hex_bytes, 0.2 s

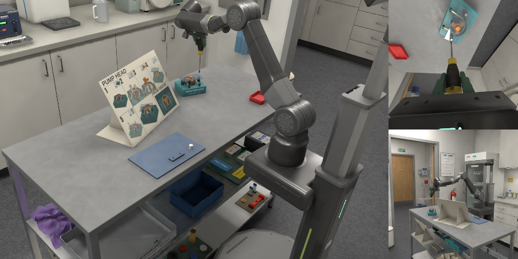R 72 636 1787, 26 85 45, -87 0 49, 33. Base. Camera 901, 3 54 84, 100 -6 0

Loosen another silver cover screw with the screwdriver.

8358038587E97F880EFD8800800800
